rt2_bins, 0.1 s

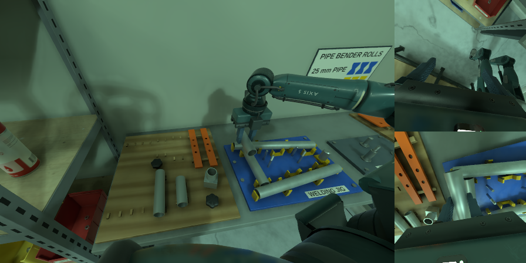R 405 -351 120, 1 0 -100, -25 -97 0, 32. L 201 421 175, 0 0 -100, 8 -100 0, 110. Base. Head -24 40. Camera 107 -35 490, 70 -31 -64, -41 -91 0

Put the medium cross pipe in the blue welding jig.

0 118 112 128 128 128 128 199 128 128 128 128 128 128 0 128 128 128 128 128
